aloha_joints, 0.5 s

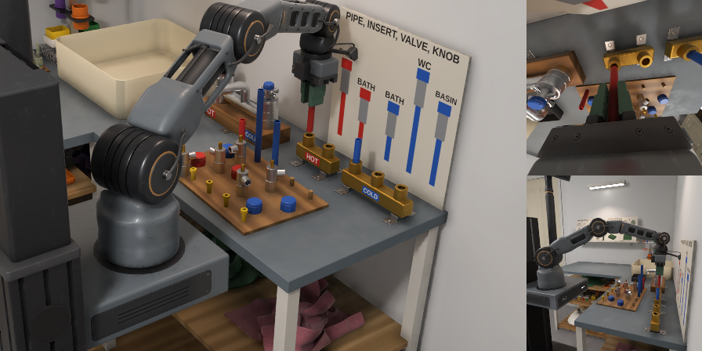R joints -20 55 51 0 74 19, 634 207 923, 0 0 -100, 1 -100 0, 14. Torso joints 450. Base. Camera -546 -1057 1667, 56 67 -48, 79 -62 5
[-0.345, 0.952, 0.890, 0.005, 1.297, 0.339, 0.15, 0.450, 0.000, 0.000, 0.000]

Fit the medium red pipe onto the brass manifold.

[-0.346, 0.959, 0.890, 0.005, 1.288, 0.340, 0.00, 0.450, 0.000, 0.000, -0.001]
